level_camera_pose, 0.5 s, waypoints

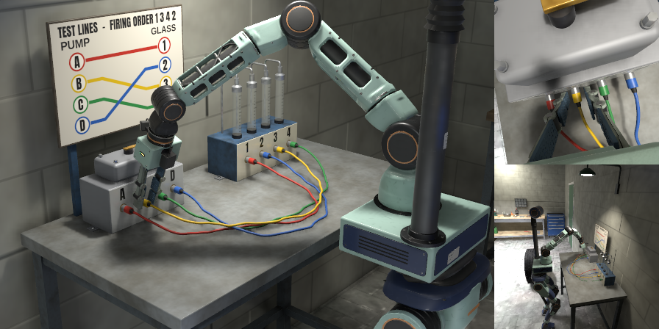R -253 692 1598, -26 94 23, 67 0 74, 34. Base. Camera 1627, 0 35 94, 100 0 0
R437673650474594523567500574034 B500500500

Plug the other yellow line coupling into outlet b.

R447657641474594523567500574050
